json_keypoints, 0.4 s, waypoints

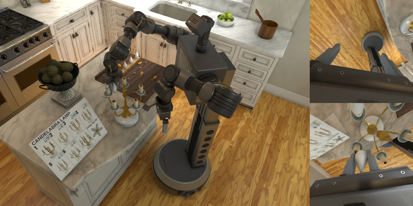R 562 2 359, -1 -1 -100, -87 -49 1, 30. L 360 362 441, 0 0 -100, 0 -100 0, 110. Base. Camera 582 1066 1341, -17 -67 -73, -98 21 4
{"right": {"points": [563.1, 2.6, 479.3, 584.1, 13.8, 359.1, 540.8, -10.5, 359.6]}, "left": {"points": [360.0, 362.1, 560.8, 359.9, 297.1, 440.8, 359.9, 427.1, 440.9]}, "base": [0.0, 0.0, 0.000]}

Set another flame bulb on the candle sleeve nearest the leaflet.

{"right": {"points": [573.6, 33.3, 473.1, 592.1, 45.8, 353.1, 555.1, 20.4, 353.1]}, "left": {"points": [360.1, 361.0, 561.1, 360.0, 296.1, 441.1, 360.0, 426.1, 441.1]}}
